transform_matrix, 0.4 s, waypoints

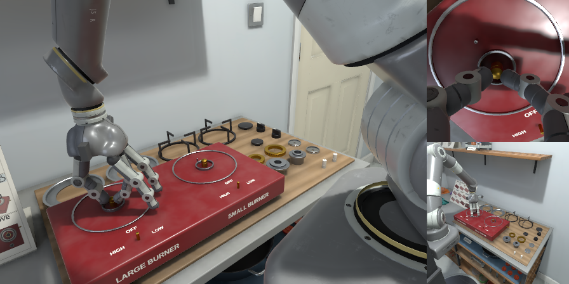R 572 121 930, 0 0 -100, -72 -69 0, 8, tips 0 -18 175, 30 95 176, 0 13 177, -30 96 176. Base. Camera 47 322 1289, 64 -64 -43, -73 -68 -6
matrix: 0.695 -0.719 0.000 0.572 -0.719 -0.695 0.001 0.121 -0.001 0.000 -1.000 0.930; gripper: 0.008; thumb: 0.000 -0.018 0.175; index: 0.030 0.095 0.176; middle: 0.000 0.013 0.177; ring: -0.030 0.096 0.176
base: 0.000 0.000 0.000

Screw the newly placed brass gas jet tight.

matrix: 0.694 -0.720 0.001 0.574 -0.720 -0.694 -0.002 0.119 0.002 0.001 -1.000 0.932; gripper: 0.011; thumb: 0.000 -0.021 0.175; middle: 0.000 0.016 0.177; ring: -0.030 0.095 0.176
base: 0.000 0.000 -0.001
